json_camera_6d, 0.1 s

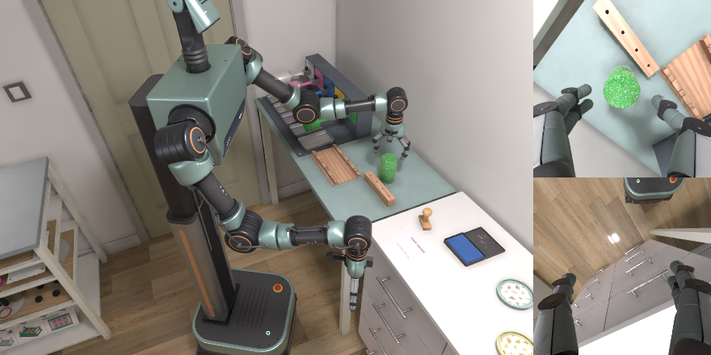R 261 318 1180, 10 74 66, 21 -67 71, 126, tips 0 -75 146, 12 74 147, -12 74 147. L 480 -98 1534, 11 74 66, -90 -21 38, 83, tips 0 51 145, 12 -50 146, -12 -50 147. Base. Camera 1976, -10 -74 -66
{"right": {"position": [0.261, 0.318, 1.180], "rotation": [-0.973, -0.068, 0.223, 0.210, -0.668, 0.714], "gripper": 0.126, "thumb": [0.000, -0.075, 0.146], "index": [0.012, 0.074, 0.147], "middle": [-0.012, 0.074, 0.147]}, "left": {"position": [0.480, -0.098, 1.534], "rotation": [-0.427, 0.636, -0.643, -0.898, -0.215, 0.384], "gripper": 0.083, "thumb": [0.000, 0.051, 0.145], "index": [0.012, -0.050, 0.146], "middle": [-0.012, -0.050, 0.147]}, "base": [0.000, 0.000, 0.000]}

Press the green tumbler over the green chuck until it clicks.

{"right": {"position": [0.261, 0.318, 1.180], "rotation": [-0.972, -0.067, 0.223, 0.210, -0.668, 0.714], "gripper": 0.126, "thumb": [0.000, -0.075, 0.146], "index": [0.012, 0.074, 0.147], "middle": [-0.012, 0.074, 0.147]}, "left": {"position": [0.480, -0.092, 1.539], "rotation": [-0.427, 0.636, -0.643, -0.898, -0.215, 0.384], "gripper": 0.076, "thumb": [0.000, 0.044, 0.145], "index": [0.012, -0.045, 0.146], "middle": [-0.012, -0.045, 0.147]}, "base": [0.000, 0.000, 0.000]}
